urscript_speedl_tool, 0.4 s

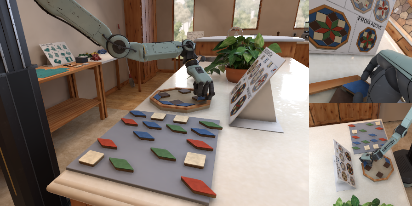R 226 344 934, 0 100 0, 42 0 -91, 19, tips 22 30 129, 23 82 131, 8 54 76, -13 51 67. Base. Camera 1297, -1 36 93, 100 3 0

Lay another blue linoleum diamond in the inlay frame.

speedl(in_tool([0.002, 0.001, 0.027, 0.01, 0.00, 0.01]), a=5)
rq_move(247)
set_thumb([0.000, 0.000, 0.000])
set_index([0.000, 0.000, 0.000])
set_middle([0.000, 0.000, 0.000])
set_ring([0.000, 0.000, 0.000])
set_base([0.000, 0.000, 0.000])
